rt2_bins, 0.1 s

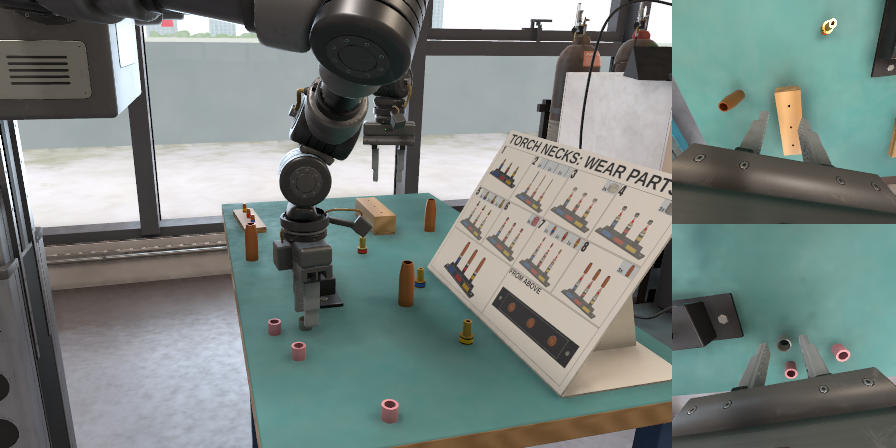R 377 -229 29, 1 0 -100, 11 -99 0, 42. L 640 180 132, 1 0 -100, -94 33 -1, 42. Base. Camera 240 -972 414, 23 92 -31, 97 -24 1

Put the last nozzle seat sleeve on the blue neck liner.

0 128 128 125 128 128 128 159 128 128 128 128 128 128 158 128 128 128
